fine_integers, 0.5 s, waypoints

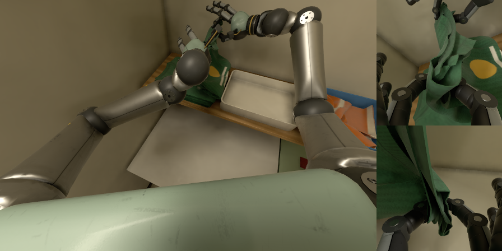R 765 -201 1381, 68 66 -31, 16 28 95, 1, tips 0 -11 146, 23 78 145, 0 7 148, -23 78 145. L 605 -106 1379, 91 -24 -35, -41 -70 -58, 1, tips 0 12 145, 23 -78 145, 0 -7 148, -23 -78 145. Base. Head -6 59. Camera 124 -10 1653, 51 -6 -86, -11 -99 0
76482,-20093,138116,7666,20674,14442,87,0,-1124,14558,2303,7789,14548,0,732,14778,-2303,7802,14520,60494,-10557,137851,-21491,10710,-16375,131,0,1249,14536,2303,-7787,14524,0,-652,14780,-2303,-7754,14512,0,0,0,-1098,10255

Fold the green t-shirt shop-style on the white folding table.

76757,-19554,137641,7702,20843,14258,0,0,2312,12300,2303,7781,14554,0,-4125,10656,-2303,7831,14487,60738,-10101,137441,-21579,10750,-16266,0,0,-2214,12313,2303,-7782,14532,0,4166,10677,-2303,-7833,14523,-8,-1,0,-1098,10255
